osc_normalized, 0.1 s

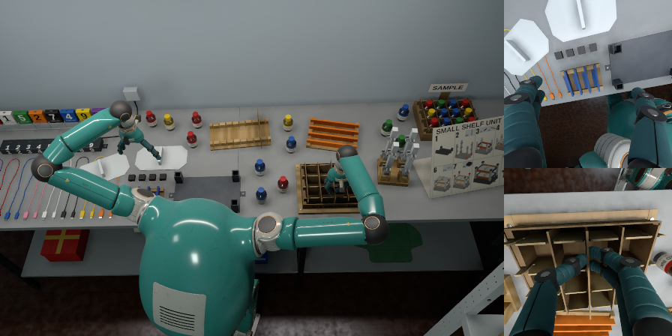R 409 -408 79, -1 8 -100, -27 96 8, 0, tips 0 -8 145, 12 7 146, -12 7 146. L 294 326 248, 0 0 -100, 0 -100 0, 126, tips 0 75 145, 12 -74 147, -12 -74 147. Base. Camera -524 -407 1551, 54 19 -82, 26 -96 -5

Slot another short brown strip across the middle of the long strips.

[0.002, -0.001, -0.028, 0.000, 0.000, 0.000, 1.00, 0.000, 0.000, 0.000, 0.000, 0.000, 0.000, 0.000, 0.000, 0.000, 0.000, 0.000, 0.000, 0.000, 0.000, 0.000, -1.00, 0.000, 0.000, 0.000, 0.000, 0.000, 0.000, 0.000, 0.000, 0.000, 0.000, 0.000, 0.000]
